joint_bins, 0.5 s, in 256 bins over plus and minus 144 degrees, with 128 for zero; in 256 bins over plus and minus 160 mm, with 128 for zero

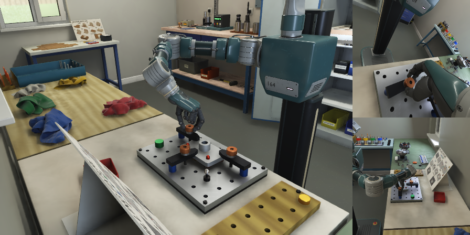R joints 97 52 -100 102 129 -80 -87, 429 -120 64, 1 0 -100, -67 75 -1, 26, tips 13 27 124, 25 67 125, 5 68 125, -10 43 56, -22 42 51. Torso joints 595. Base. Camera 965 540 484, -54 -74 -41, -80 60 -4

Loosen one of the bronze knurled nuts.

128 128 128 128 128 128 128 108 129 120 128 128 135 128 128 135 129 128 128 132 128 127 132 128 128 128 128
